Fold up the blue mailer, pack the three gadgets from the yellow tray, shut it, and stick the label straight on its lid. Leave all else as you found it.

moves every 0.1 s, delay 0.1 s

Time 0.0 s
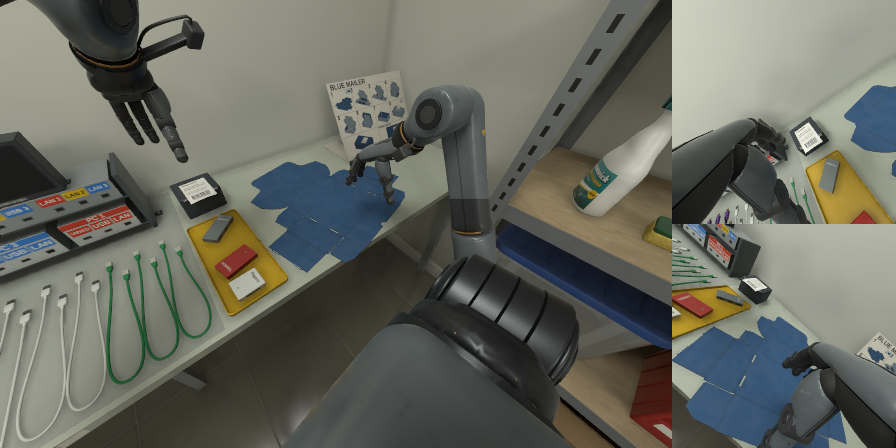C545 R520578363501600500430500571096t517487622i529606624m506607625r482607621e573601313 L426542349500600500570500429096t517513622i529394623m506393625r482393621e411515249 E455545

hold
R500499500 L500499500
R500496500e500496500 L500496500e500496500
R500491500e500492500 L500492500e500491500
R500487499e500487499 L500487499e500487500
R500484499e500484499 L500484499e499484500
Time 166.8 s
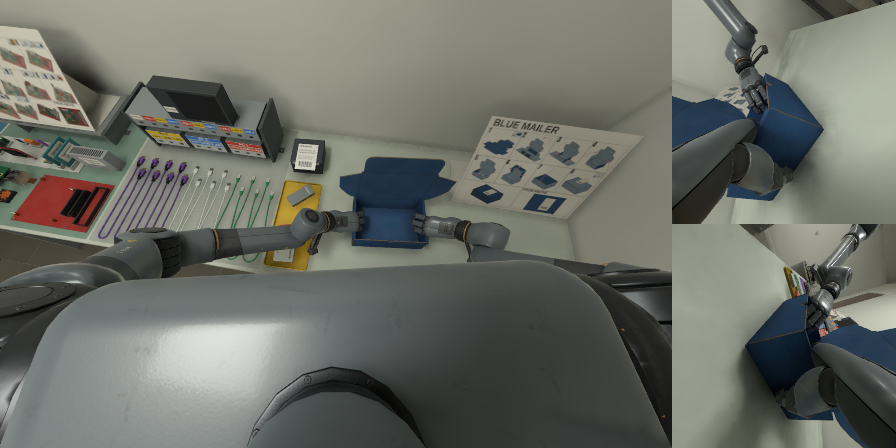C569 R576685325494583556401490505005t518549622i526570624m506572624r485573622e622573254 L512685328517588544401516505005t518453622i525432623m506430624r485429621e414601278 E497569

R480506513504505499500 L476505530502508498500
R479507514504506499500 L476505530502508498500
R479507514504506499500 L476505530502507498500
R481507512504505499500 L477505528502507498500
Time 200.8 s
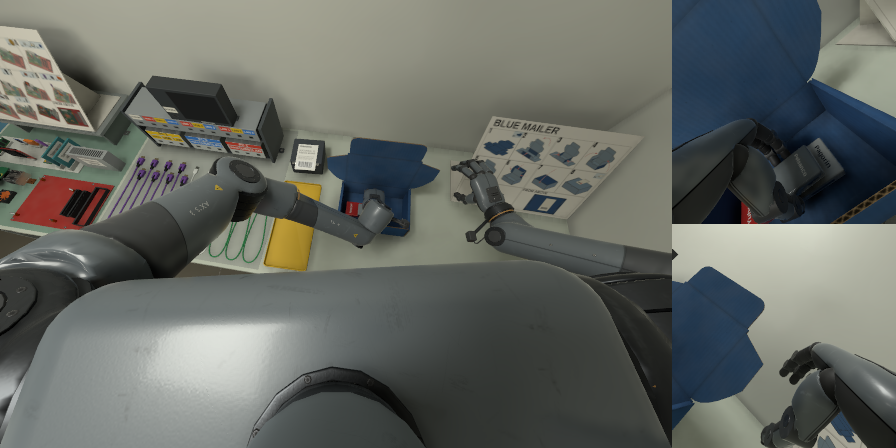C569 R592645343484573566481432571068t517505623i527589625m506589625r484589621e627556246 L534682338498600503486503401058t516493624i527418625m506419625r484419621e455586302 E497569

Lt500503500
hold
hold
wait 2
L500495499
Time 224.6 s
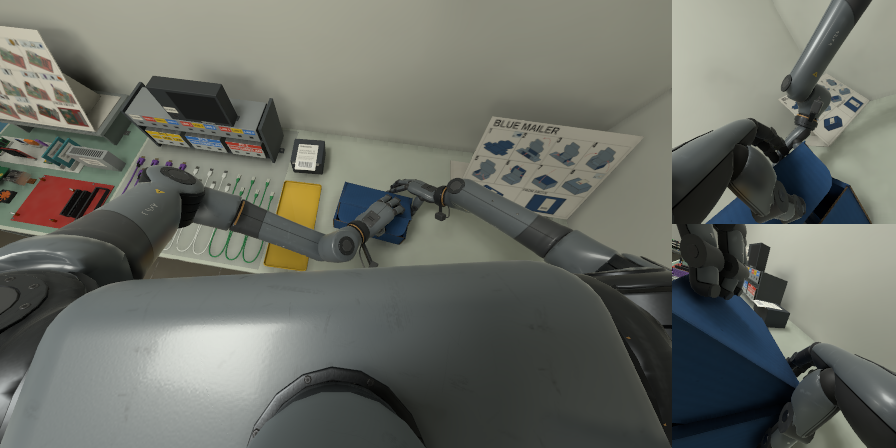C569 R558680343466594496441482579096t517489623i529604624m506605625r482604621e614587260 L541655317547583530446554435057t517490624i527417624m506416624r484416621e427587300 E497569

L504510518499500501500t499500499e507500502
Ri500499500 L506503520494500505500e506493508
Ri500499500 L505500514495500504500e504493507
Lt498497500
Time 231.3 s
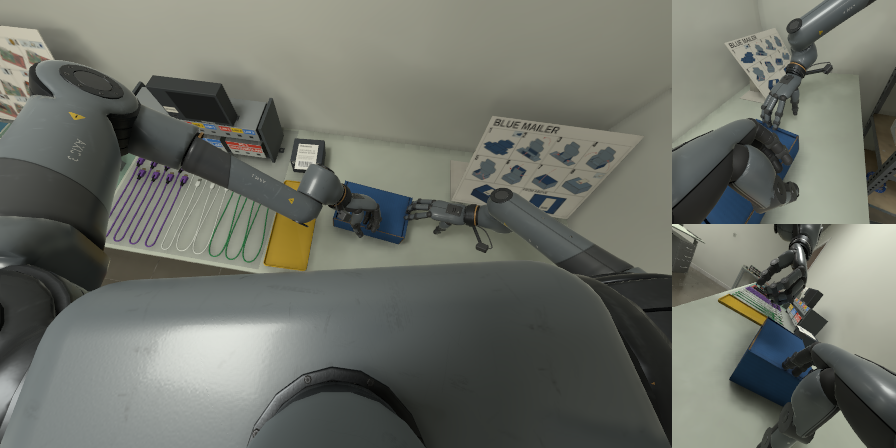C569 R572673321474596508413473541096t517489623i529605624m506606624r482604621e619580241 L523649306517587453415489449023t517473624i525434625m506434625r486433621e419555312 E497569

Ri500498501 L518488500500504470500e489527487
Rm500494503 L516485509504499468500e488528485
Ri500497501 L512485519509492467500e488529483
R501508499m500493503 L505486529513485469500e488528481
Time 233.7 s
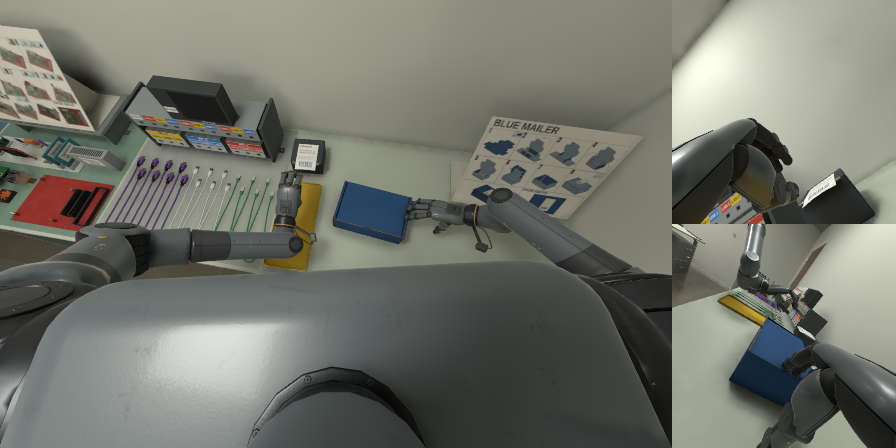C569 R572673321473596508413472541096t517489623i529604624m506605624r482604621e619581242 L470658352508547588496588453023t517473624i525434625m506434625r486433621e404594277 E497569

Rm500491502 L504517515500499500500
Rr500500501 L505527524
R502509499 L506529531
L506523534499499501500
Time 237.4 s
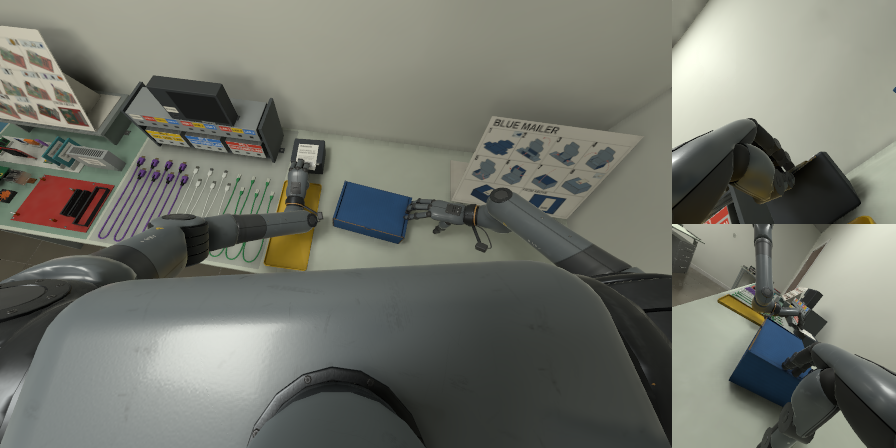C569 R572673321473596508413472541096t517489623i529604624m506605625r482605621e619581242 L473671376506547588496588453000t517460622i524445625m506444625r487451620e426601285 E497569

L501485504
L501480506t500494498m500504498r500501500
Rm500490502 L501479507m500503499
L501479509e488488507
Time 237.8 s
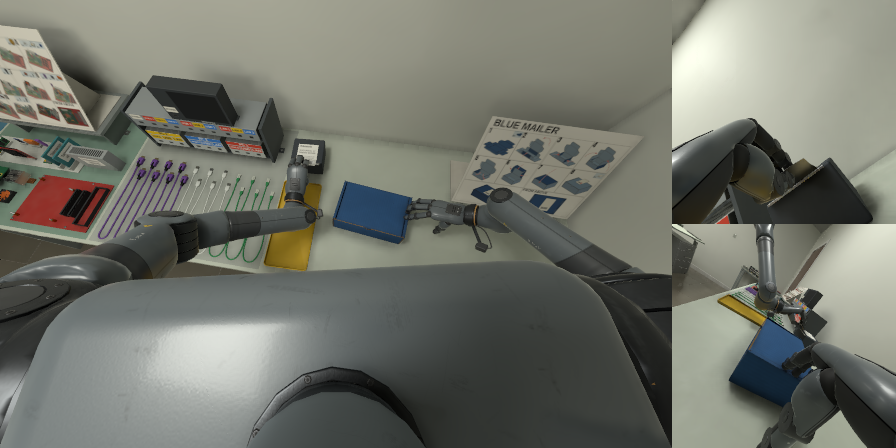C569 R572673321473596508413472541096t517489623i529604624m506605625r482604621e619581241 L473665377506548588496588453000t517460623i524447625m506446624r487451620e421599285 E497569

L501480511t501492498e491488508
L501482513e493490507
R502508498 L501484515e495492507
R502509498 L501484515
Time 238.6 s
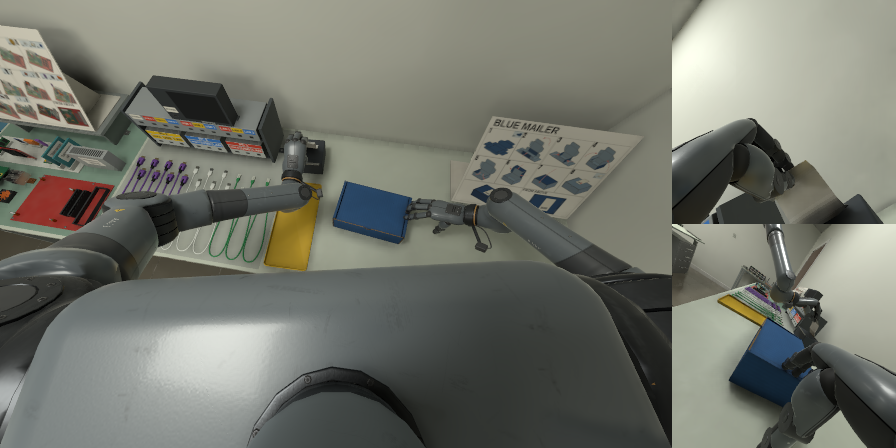C569 R572673321473596508413472541096t517489623i529604624m506605625r482604621e619581242 L474649386506547588496588453000t516460623i524448624m506447624r487452620e414591291 E497569

L503474501e486486503
L514479488500502501500e489490502
Ri500499500 L527487476501504502500e495497499
L535495468501505502500e501504497
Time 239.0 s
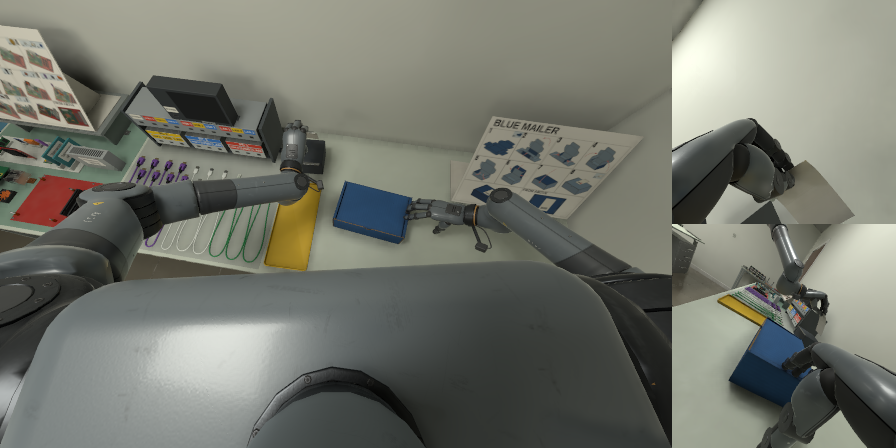C569 R572673321473596508413472541096t517489623i529604624m506604625r482604621e619581242 L476639386507547588495588453000t516460623i524448624m506447624r487452620e409586292 E497569

L538499466500505503500e505507497
L539501465500505503500e508509497
L539501465501505503500e510510498
L539501466501505503500e512510498
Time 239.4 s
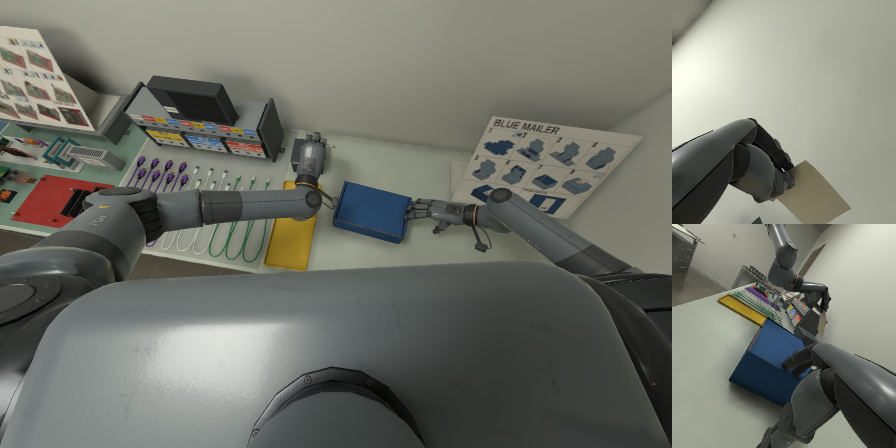C569 R572674321473596508413472541096t517489623i529604624m506605624r482604621e619581242 L492637371511547587488588454000t516460623i524448624m506447624r487452620e411588291 E497569

L539502466500505503500e513511498
Ri500498500 L539501465500506502500e515511498
L538501465500506503500e516511498
Ri500497501 L539501465500505503500e518511498
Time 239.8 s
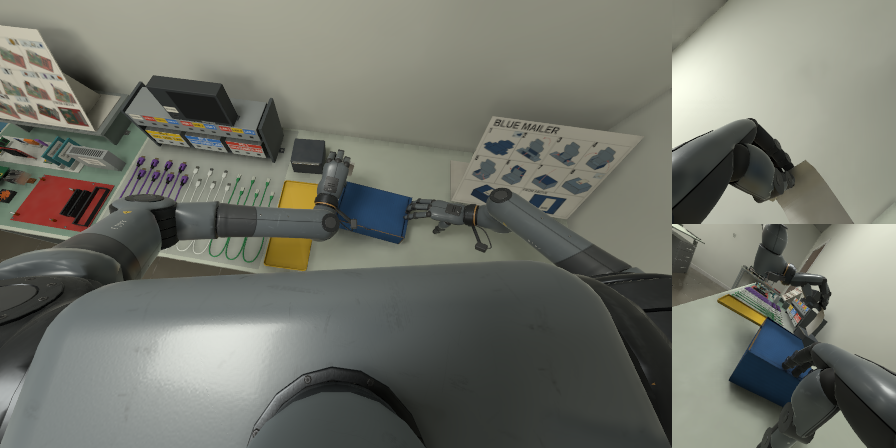C569 R572673321473596508413472541096t517489623i529604624m506605624r482604621e619581242 L508637355516547587481588456000t516460623i524448624m506447624r487452620e417593290 E497569

Ri499493502 L539501465500505503500e521512497
Ri499492503 L539501466501506503500e521512496
Ri499492502 L535503469501505503500e521511496
Ri499492502 L524510479500503502500
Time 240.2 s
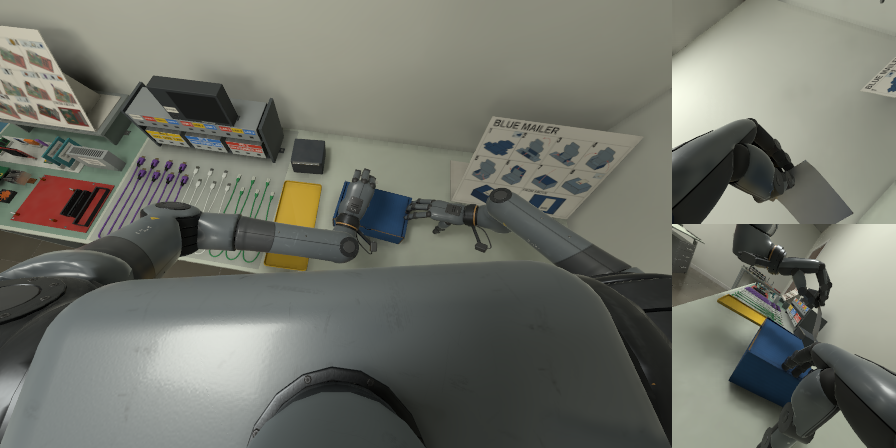C569 R572674321473596508413472541096t517489623i529603624m506604624r482604621e619581242 L525637339521547586474587459000t516460623i524448624m506447624r487452620e425598288 E497569

Rm500491502 L512516490
Ri499492502 L505513497
Ri499491502
L501501502
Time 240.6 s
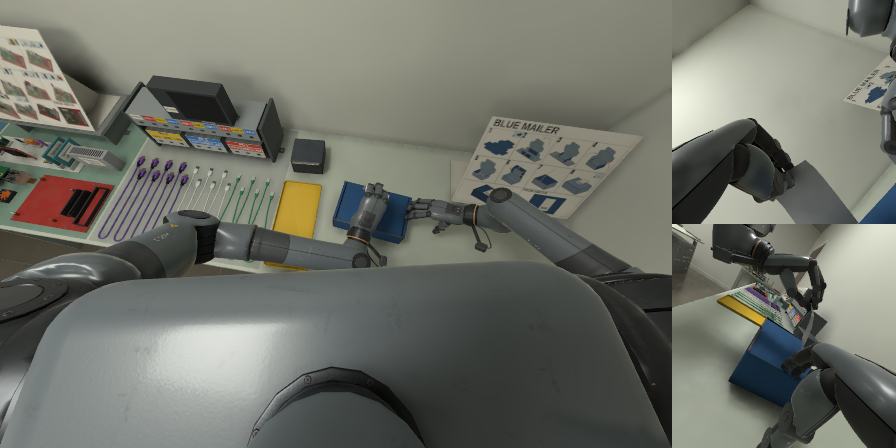C569 R572673321473596508413472541096t517489623i529602625m506604625r482604621e619581242 L532642333522547585471587460000t516460623i524448624m506447624r487452620e431602286 E497569

Ri499490502m500492502 L500501502
Ri499490502
Ri499489502
L500502502499499497500
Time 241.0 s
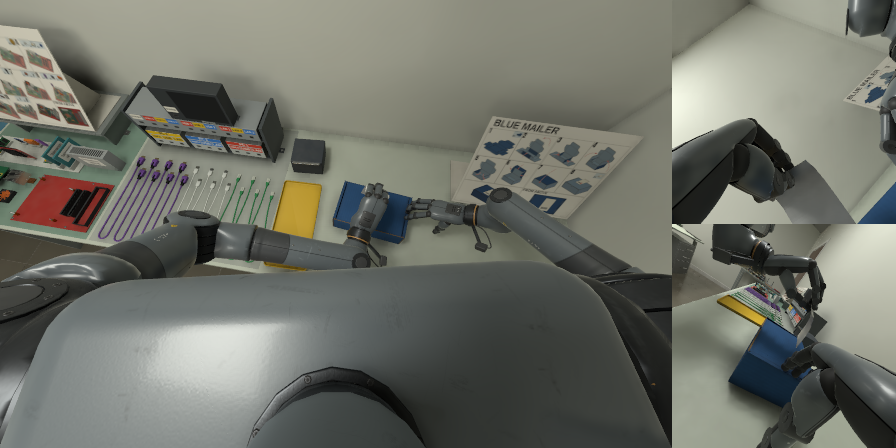C569 R572673321473596508413472541096t517489623i529601625m506604625r482604621e619581242 L532642333522547585471587460000t516460623i524448624m506447624r487452620e431602286 E497569

Ri499488502 L499503502498496491500
Rm500493501 L499505501497494488500
Ri499488502m500494501 L500506501497494489500
L500509501497495493500
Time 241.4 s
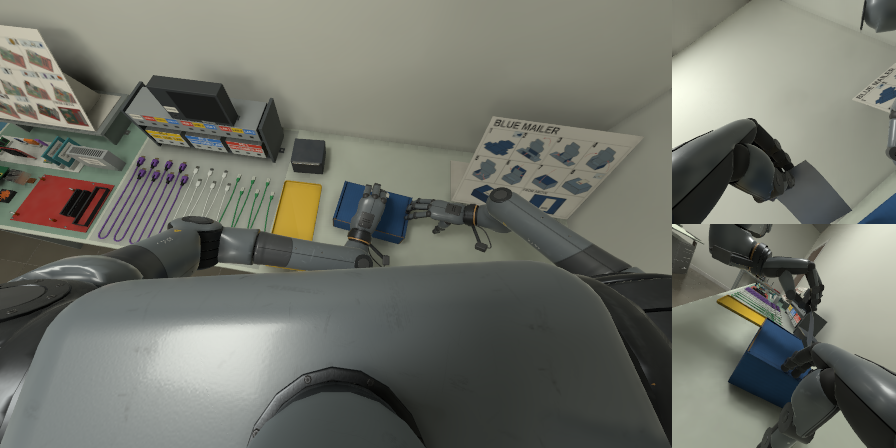C569 R572673321473596508413472541096t517489623i528600625m506603625r482604621e619581242 L531643333523547585483588456000t516460623i524448624m506447624r487452620e433604283 E497569

R504509497i499487503m500495502 L500513500
Ri499489502 L500515498e506503497
Ri499488502m500495502 L500514495500500500500e505502498
Rm500495501 L499513494
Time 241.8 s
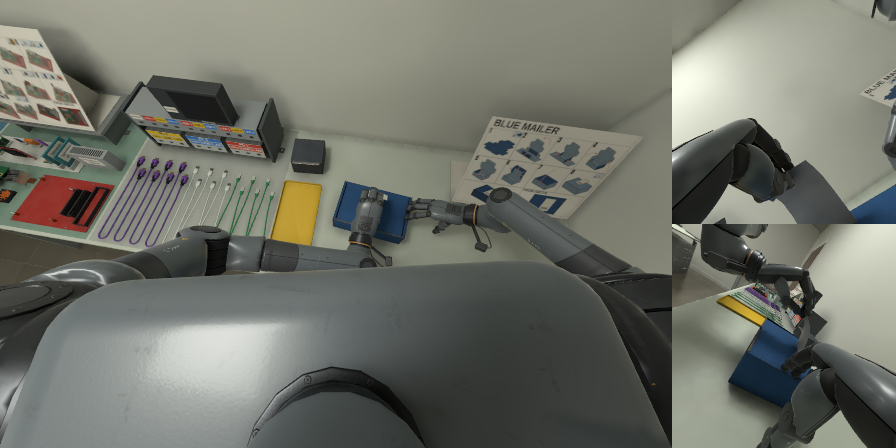C569 R572673321473596508413472541096t517489623i528600625m506603625r482604621e619581242 L531648332523548585491588453000t516460623i524448624m506447624r487452620e436606280 E497569

Rm500496501 L498514492
L498514492500500500500
L499513492
L499513493
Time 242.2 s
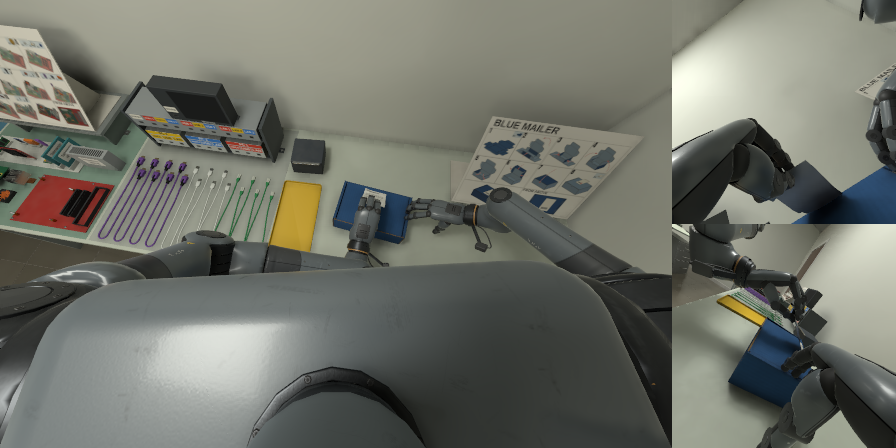C569 R572673321473596508413472541096t517489623i528600625m506603625r482604621e619581242 L530654329523547585491588454000t516460623i524448624m506447624r487452620e437608278 E497569

Rm500497501 L499514493
L499514493
L499514493
L499514493
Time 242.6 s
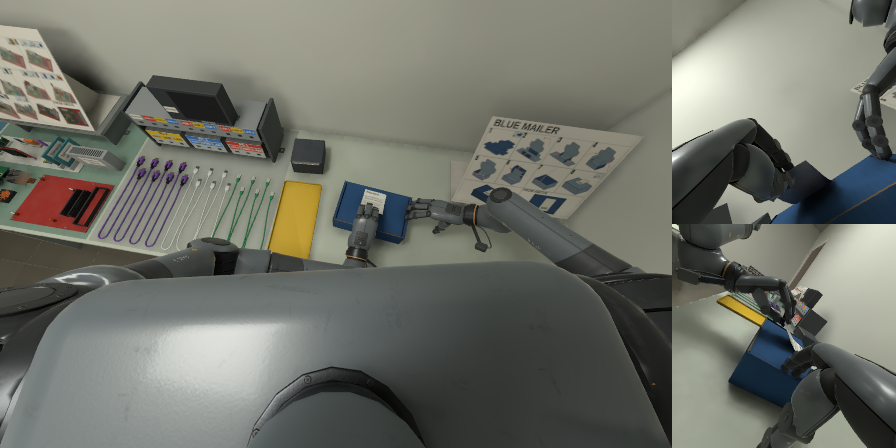C569 R572673321473596508413472541096t517489623i528600625m506604625r482604621e619581242 L529659326523547585491588454000t516460623i524448624m506447624r487452620e439610274 E497569

L499514494
Rm500497501 L499511496e505501498
Rm500498501 L500506498
hold
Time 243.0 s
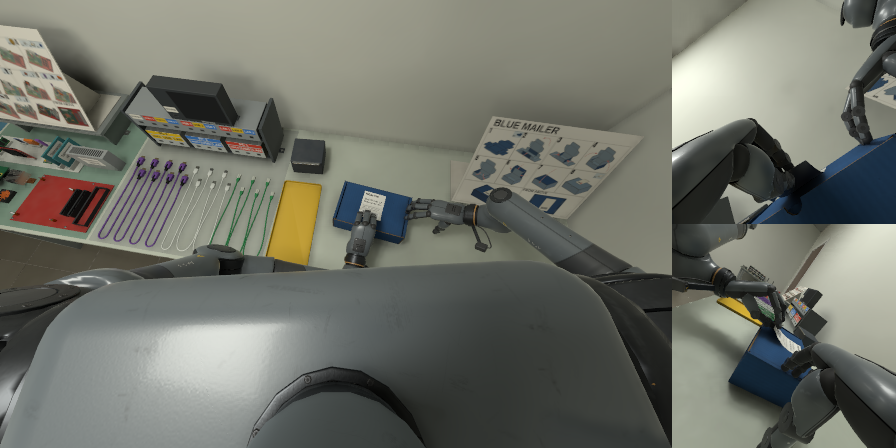C569 R572673321473596508413472541096t517489623i528600625m506604625r482604621e619581242 L528665323523547585491588454000t516460623i524448624m506447624r487452620e441611272 E497569

Ri499487503
hold
Ri499488502 Lt501496499i500503499m500501500
R503509498 Lt500501500i500501500m500501500
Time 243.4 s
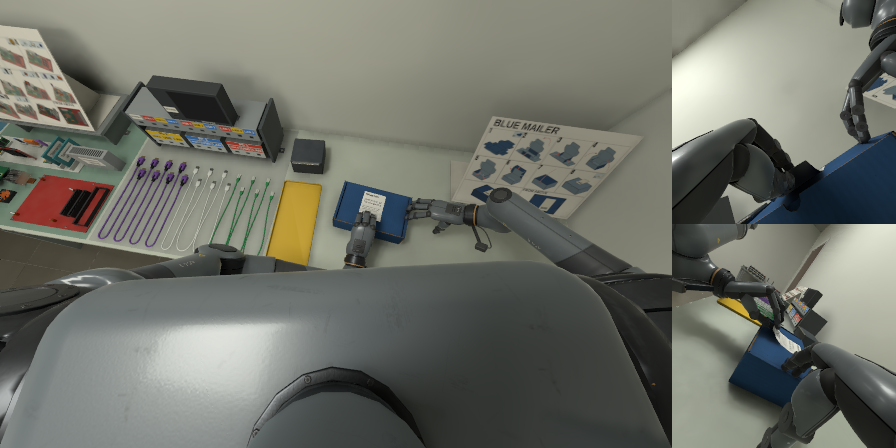C569 R572673321473596508413472541096t517489623i529601625m506604624r482604621e619581242 L528665322523547585491588454000t516460623i524448624m506447624r487452620e441611272 E497569

Ri499488502 Li500499500m500499500r500499500
Lt500502500i500498500m500498500r500498500
Ri499487503m500498502 Lt500502500i500497500m500497500r500497500
Lt500503500i500497500m500497500r500496500
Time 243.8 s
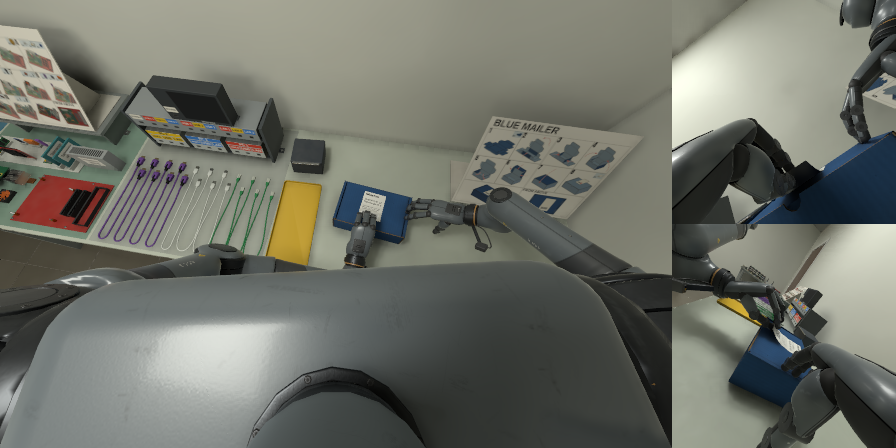C569 R572673321473596508413472541096t517489623i529601625m506604624r482604621e619581242 L528665322523547585491588454000t516462623i524447625m506445625r487451620e441611272 E497569

Ri499488502 Lt500506500i501492500m500493500r499493500
Ri499488502m500498501 Lr499492500
Li501494500m500495500r499491500
Lr499493501
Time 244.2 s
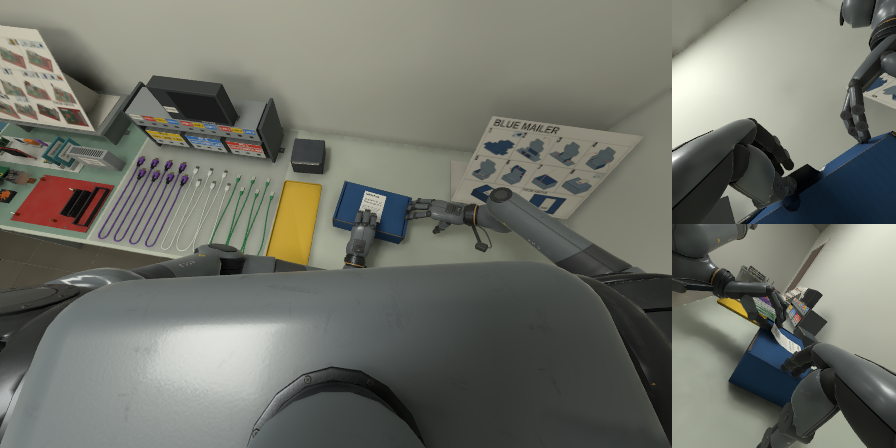C569 R572673321473596508413472541096t517489623i528600625m506604625r482604621e619581242 L528665322523547585491588454011t516467623i525440625m506439625r487444620e441611272 E497569

hold
hold
Lt501501500
hold
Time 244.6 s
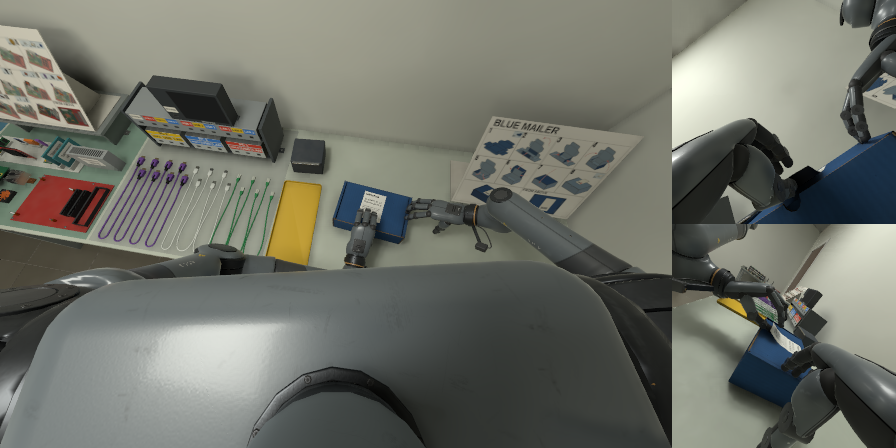C569 R572673321473596508413472541096t517489623i528600625m506604625r482604621e619581242 L528665322523547585491588454015t516468623i525437625m506437625r486437621e441611272 E497569

Rm500499501 L499500496
L497498486
L495490479
L494480479
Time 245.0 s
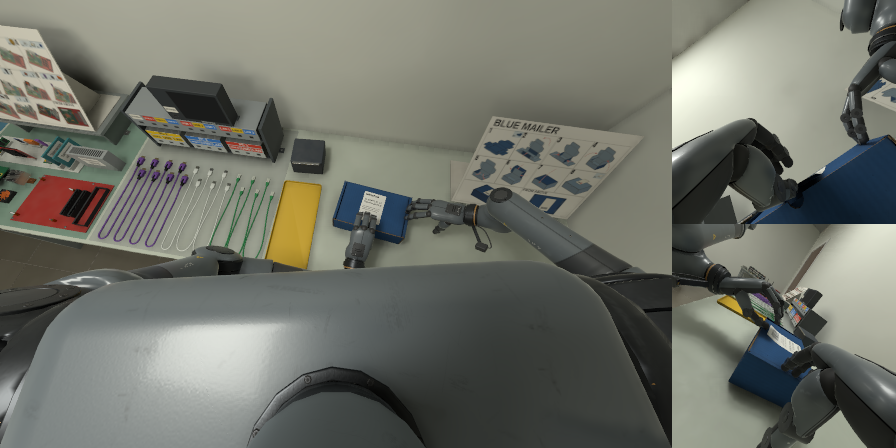C569 R572673321473596508413472541096t517489623i528600625m506604625r482604621e619581242 L527664318523547585491588453016t517469623i525437625m506437625r486437621e440611271 E497569

L496480486
L499490495
Rm500499500 L501498500
L501500501
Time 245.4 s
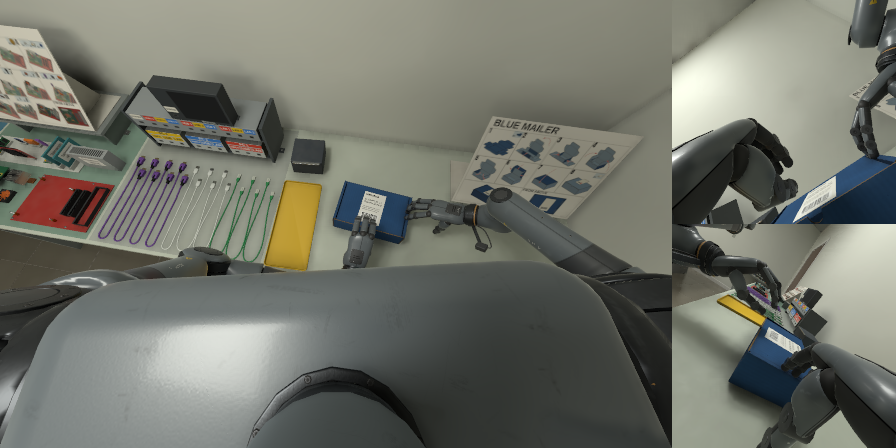C569 R572673321473596508413472541096t517489623i529601625m506604625r482604621e619581242 L525658313523547585491588453016t517469623i525437625m506437625r486437621e434611271 E497569

R503509498 Le501498504
hold
hold
hold
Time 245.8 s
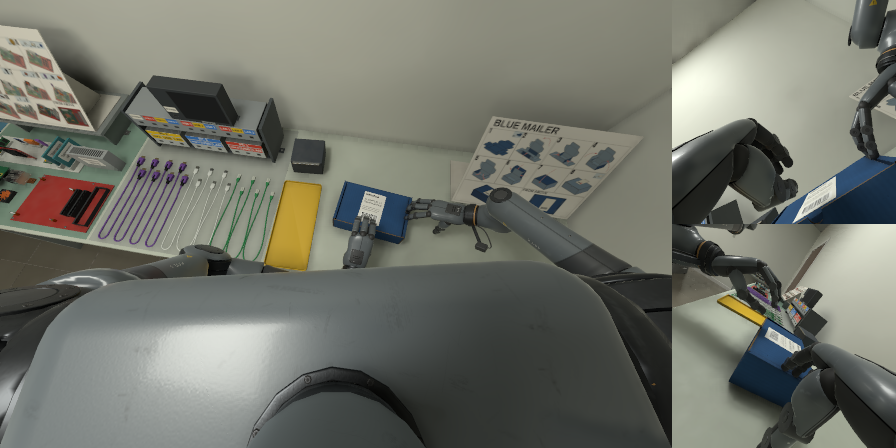C569 R572673321473596508413472541096t517489623i529601625m506605624r482605621e619581242 L525658313523547585491588454016t517469623i525437625m506437625r486437621e434611271 E497569

Rm500499501
hold
L502500501
hold
Rm500498502
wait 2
L501502521494506503500t500496500i500505500m500505500r500505500
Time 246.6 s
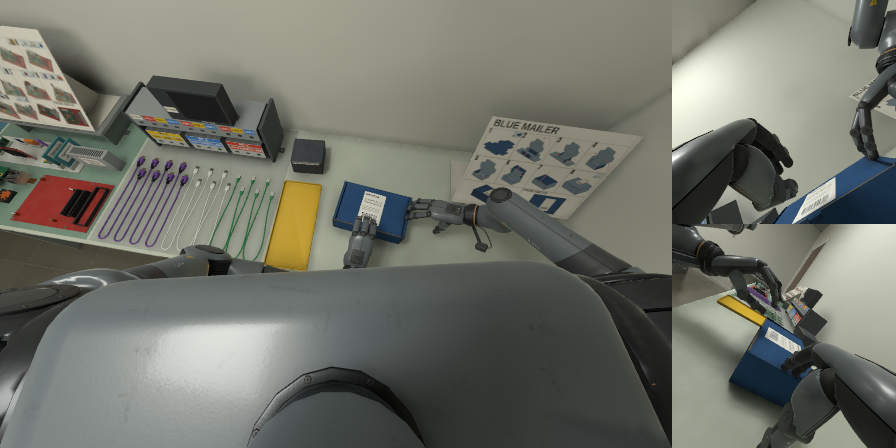C569 R572673321473596508413472541096t517489623i529601625m506605625r482605621e619581242 L525657313523547585491588454016t517469623i525437625m506437625r486437621e434611271 E497569

L502503541488511506500
L502503551487512506500i500505500m500505500r501506500e481477535
L503505552489510506500t500496500i500505500m500506500r501506500e490477533
Rm500498501 L506508552493506504500i500505500m500505500r501506500e502484524
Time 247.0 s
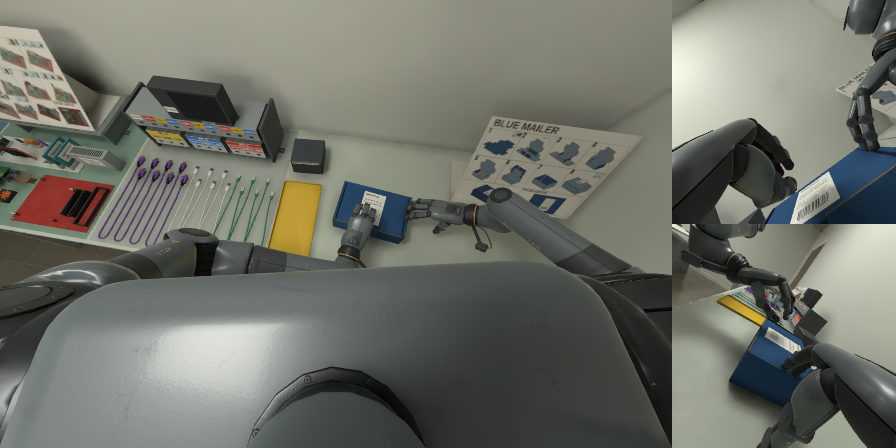C569 R572673321473596508413472541096t517489623i529601625m506605625r482604621e619581242 L526659326529559575479581445008t517466623i524442625m506442625r486442621e429605281 E497569

L507511549t500497500i499505500m500506500e513492515
L506513539t500496501i500504500e517497509
L504515528t500496501
L502516514t500495500
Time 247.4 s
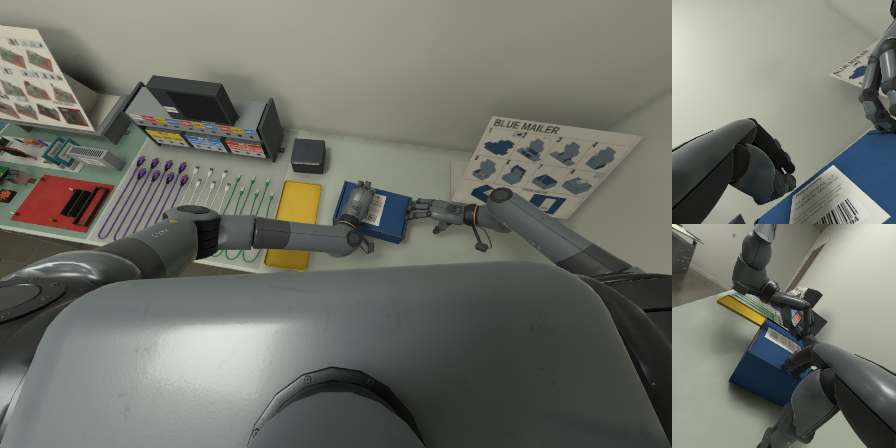C569 R572673321473596508413472541096t517489623i529601625m506605625r482604621e619581242 L528663346531565570474576441000t517462624i524447625m506448625r487448621e432600288 E497569

L501515505t500496498i500503499m500501499
L500510501t500496498
Lt501494497i499508497m500503498
Lt501488495i499512495m500505497
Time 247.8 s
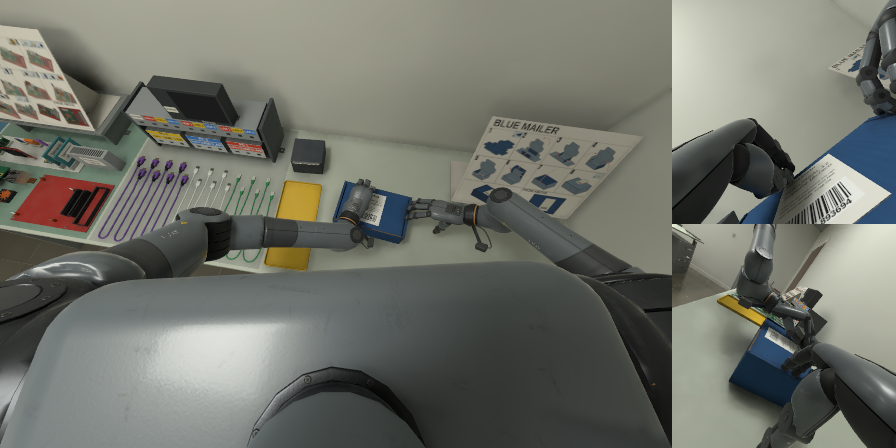C569 R572673322473596508413472541096t517489623i529601625m506605625r482604621e619581242 L529668350531564570474577442000t517456622i524446626m506448625r487448621e437602288 E497569

hold
L500504501t501490496i499511496m500505498
Rm500498500 Lt500497499i499506498m500502500
Lt500503500i500503499m500501500
hold
L499503499t500498498i499506497m500503498
L497503490t501492496i499510496m500504498
L494504480t500493497i499508497
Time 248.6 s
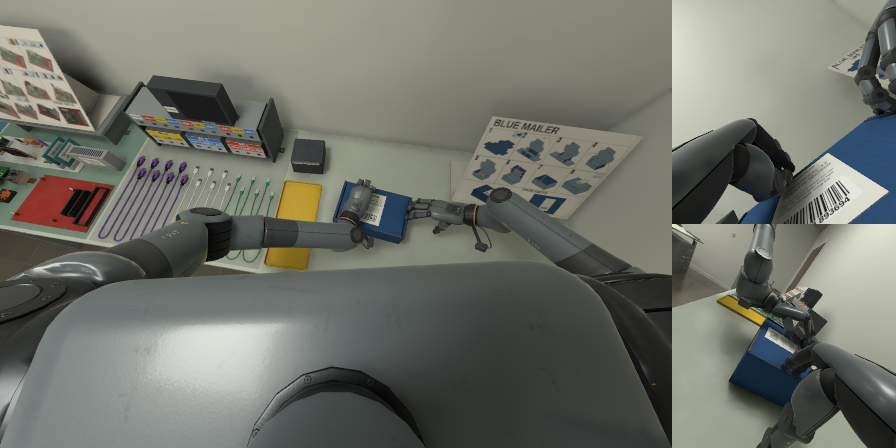C569 R572673321473596508413472541096t517489623i529601625m506605624r482604621e619581242 L529668349531564570474577441000t517456621i524446625m506449624r487448621e437602288 E497569

Rm500497501 L492503474t500502501i500502500m500501500
L492502474t500503501
L492502474
Rm500497502 L492503474t500497498i500505498m500502499
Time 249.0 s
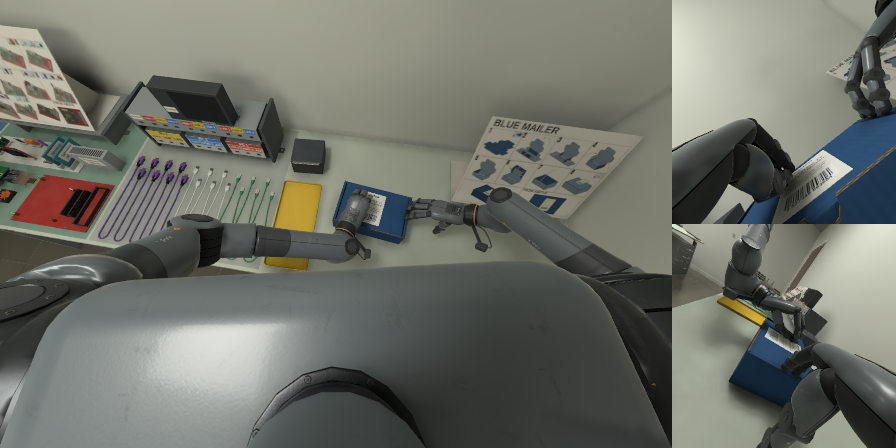C569 R572673321473596508413472541096t517489623i529601625m506605624r482604621e619581242 L526668340531564570474577441000t517456621i524446626m506449625r487448621e432603284 E497569

L493503473t500498499
L496503475t500493497i499507497m500503498
L506502481t500499500i500503499m500501500
L516502490t499503501i500501500m500500501
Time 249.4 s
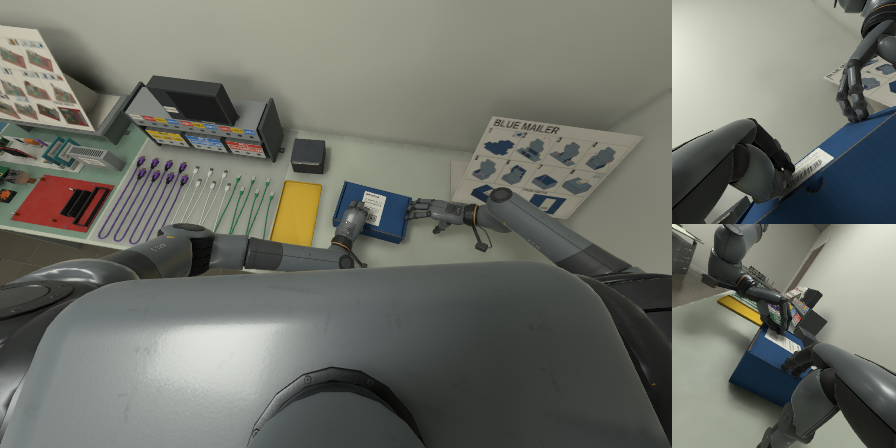C569 R572673321473596508413472541096t517489623i529601625m506605625r482604621e619581242 L523669329531564570474576441000t516456621i524447625m506449624r487448621e427605280 E497569

L518502504m500500501
L514503517t500501500i500503499m500501499
L510503525t501495498i499506498m500503498
L508502527t501492496i499509496m500504497
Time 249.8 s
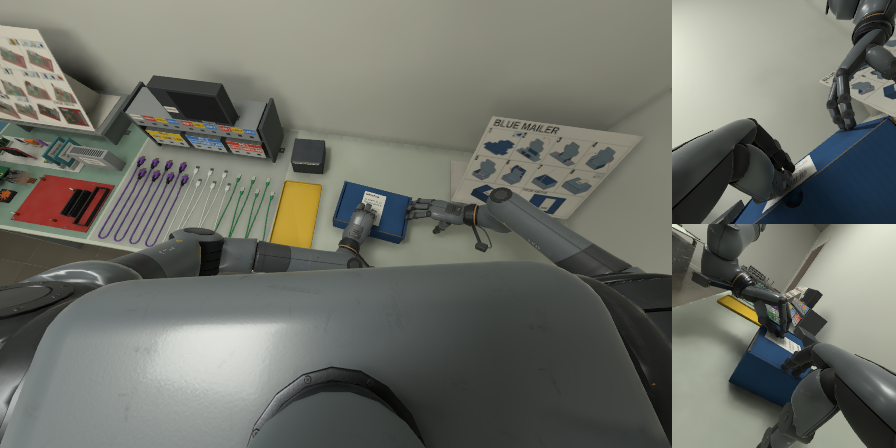C569 R572673322473596508413472541096t517489623i528600625m506605625r482604621e619581242 L529669330531564570474577441000t516456621i524446626m506449625r487448621e432606280 E497569

L508502528m500504498
L509502528t500495497i499507497m500503498
L510502526t500502500i500502500m500501500
L511502523t499506502i500500501m500500501
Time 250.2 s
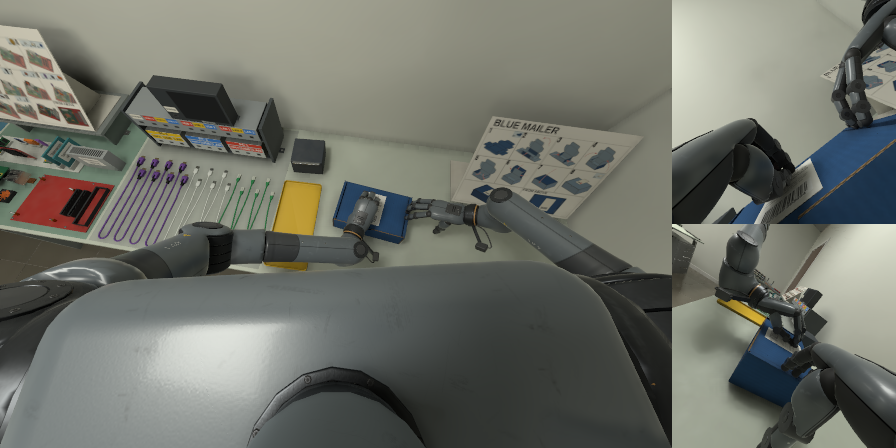C569 R572673321473596508413472541096t517489623i528600625m506605625r482604621e619581242 L533669340531564570474577441000t516454619i524447625m506449624r487448621e437605282 E497569

Rm500497501 L515502512t499503501i500501500m500501500
L518503499i500502499
L512503486t500497498i500506497m500503498
L502503477t501494497i499508497m500504498
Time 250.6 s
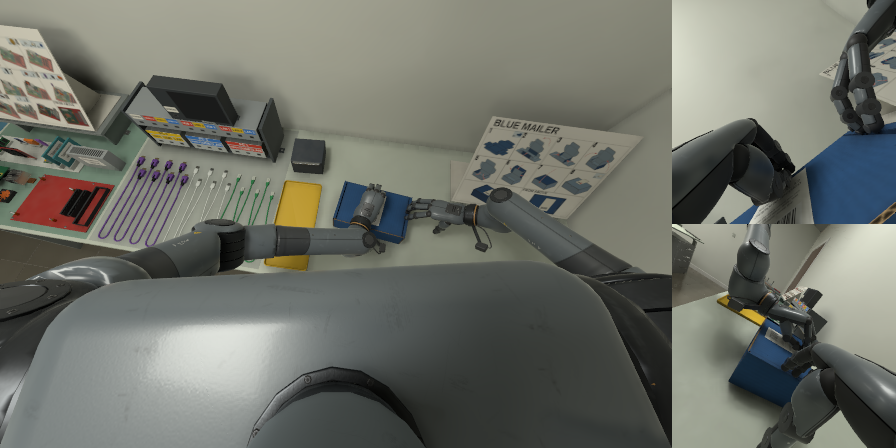C569 R572673321473596508413472541096t517489623i528600625m506604625r482604621e619581242 L539668345531564570474577441000t516455619i524446626m506448625r487448621e444605283 E497569

L495503474
L492502474t500497499i500504498m500502499
L492502475t499505502i500499500m500500501
L492503475t499506502
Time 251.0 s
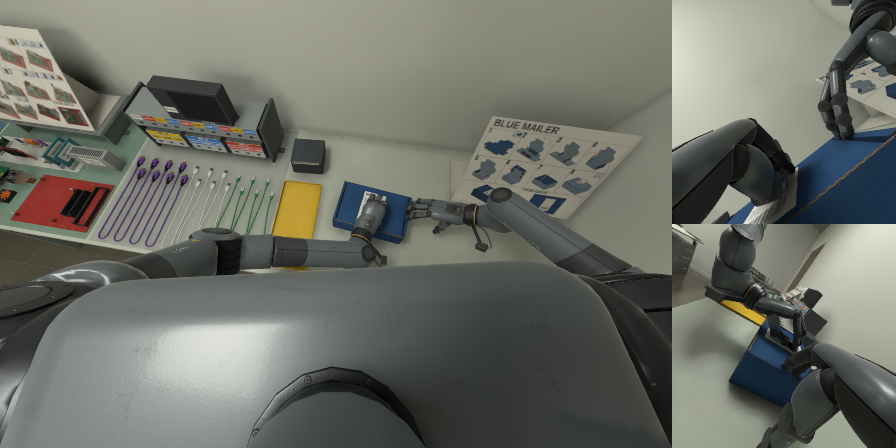C569 R572673321473596508413472541096t517489623i528600625m506604625r482604621e619581242 L538669335531564570474576441000t516455619i524448625m506449624r487448621e440608279 E497569

L493503475
L493503476t500501500i500503499m500502499
L495503484t500495498i499507498m500504498
Lt500497499i500506498m500503498
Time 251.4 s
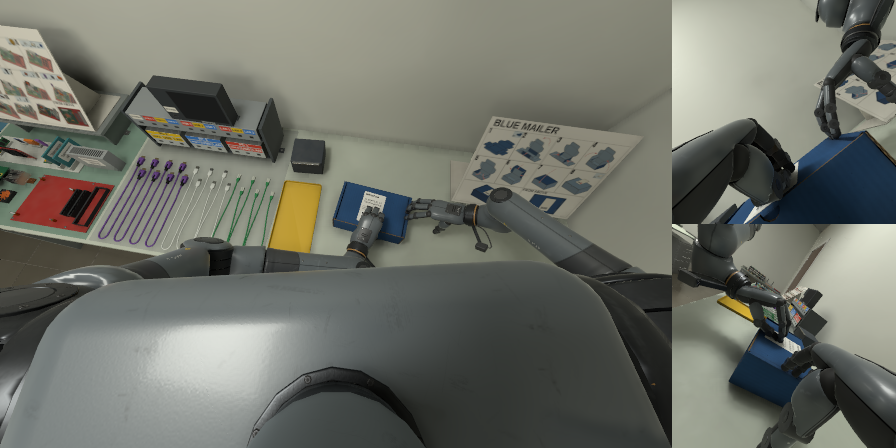C569 R572673321473596508413472541096t517489623i528600625m506605625r482604621e619581242 L535669324531564570474577441000t516455619i524446625m506448626r487448621e436609275 E497569

Lt500495498i499507498m500504498
Lt500498499i500504498m500503498
R503507498 L500498501i500504498
R503494498 L499484501t499505500i500498500m500497499r500496500e490495507
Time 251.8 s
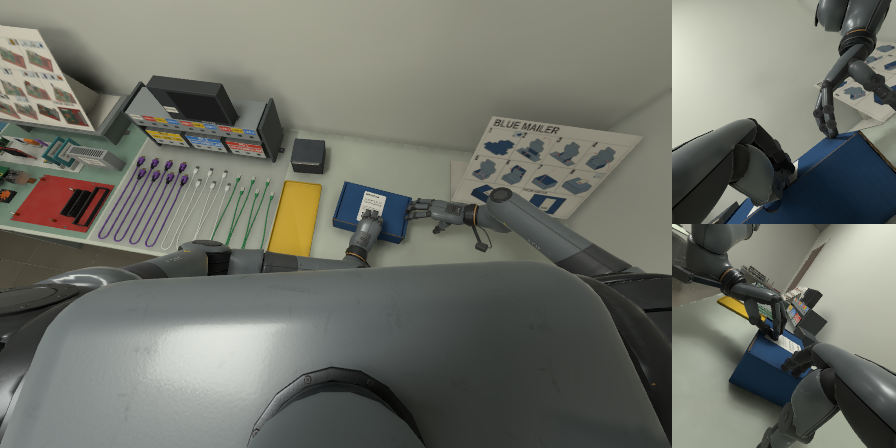C569 R572673321473596508413472541096t517489623i528600625m506605625r482604621e619581242 L534669323531564570474576441000t516454618i524447625m506448625r487448621e435610274 E497569

R506480498 L495469502t499517503i501485503m500488501r499489500e481491510
R516472500i499491502m500499500 L483465502t499526503i502481502m500484501r499486500e470487510
R527472500i501509499m500502499 L469468503i502483501m500483501
R534477500i501514497 L461472504t500513501i501490499r499491500
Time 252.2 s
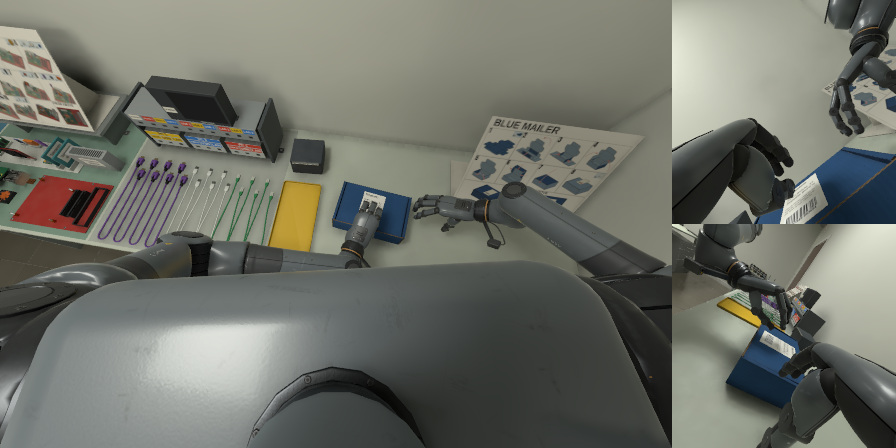C569 R577665320476597506413475542090t517489623i527589628m506602625r482604621e622573240 L528657323531565570473576441022t515473621i525433627m506436625r486437621e426606277 E497569

R538482500i501513497 L459475505t501504501i500496499r499494500
R537485501i501507498e503490498 L461478505t501500501i500499499
R533487501e503490500 L467481505t501498501i500501499m500500499
R519492501e502494501 L481488503t501498501
